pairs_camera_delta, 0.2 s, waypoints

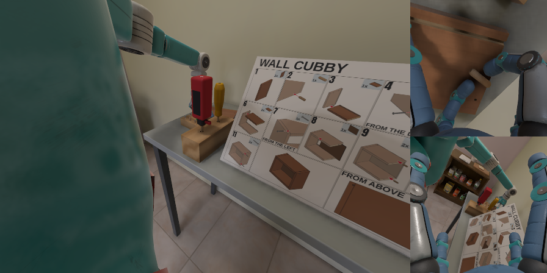R 276 -79 -93, -81 -26 53, 58 -22 78, 126, tips 0 -73 123, 72 0 123, 0 72 123, -72 0 123. L -23 -122 709, 1 85 53, -81 32 -50, 20, tips 0 17 112, 92 0 112, 0 -16 111, -92 0 112. Base. Head 60 33. Camera 296, 0 -84 -54

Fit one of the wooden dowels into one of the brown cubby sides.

R: position x=+0 y=+0 z=+0 | L: position x=+0 y=+1 z=+1 grip=+1 thumb thumb_x=+0 thumb_y=+0 thumb_z=+0 index index_x=+4 index_y=+0 index_z=-4 middle middle_x=+0 middle_y=+0 middle_z=+0 ring ring_x=-4 ring_y=+0 ring_z=-4 | head pan=-0.1 tilt=+0.0
